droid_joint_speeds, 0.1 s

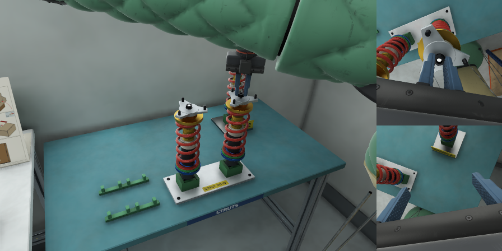R joints 102 46 -113 132 -121 55 60, 635 -67 384, 39 31 -87, 61 -79 0, 110. L joints 103 53 -116 132 85 -73 52, 561 192 351, -1 0 -100, -45 -89 0, 16. Torso joints 817. Camera -136 605 744, 79 -27 -55, -31 -95 2

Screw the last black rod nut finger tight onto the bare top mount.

[0.01, 0.00, 0.00, 0.00, 0.01, 0.00, 0.00, 0.00, 0.06, -0.01, -0.07, 0.00, 0.04, 0.05, -2.01, 1.00, -0.004]
